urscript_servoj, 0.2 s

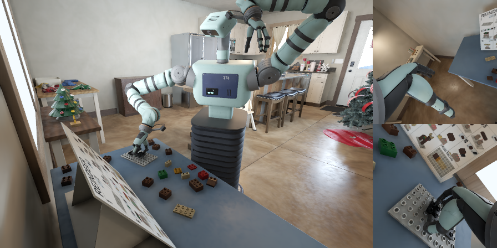R joints 31 74 -50 126 44 -80 109, 439 -304 757, 1 0 -100, 97 -25 1, 17, tips 14 19 91, 15 58 91, 5 38 52. L joints 160 71 -90 122 -115 137 -120, 330 151 1230, 0 0 -100, -82 -57 0, 81, tips 13 10 103, 18 -89 104, 3 -90 105. Torso joints 197. Base. Camera 1067 156 1194, -88 -32 -34, -34 94 0
servoj([0.5481, 1.2896, -0.8782, 2.1980, 0.7600, -1.4019, 1.8948]) # right
rq_move(203) # right
set_thumb([0.014, 0.019, 0.091]) # right
set_index([0.015, 0.058, 0.091]) # right
set_middle([0.005, 0.038, 0.052]) # right
servoj([2.7941, 1.2393, -1.5642, 2.1353, -2.0083, 2.3899, -2.1030]) # left
rq_move(0) # left
set_thumb([0.013, 0.010, 0.103]) # left
set_index([0.018, -0.089, 0.104]) # left
set_middle([0.003, -0.090, 0.105]) # left
set_torso([0.197])
set_base([0.000, 0.000, 0.0000])

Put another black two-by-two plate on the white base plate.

servoj([0.5467, 1.3015, -0.8840, 2.1790, 0.7606, -1.3310, 1.8366]) # right
rq_move(251) # right
set_thumb([0.015, 0.032, 0.086]) # right
set_index([0.017, 0.045, 0.085]) # right
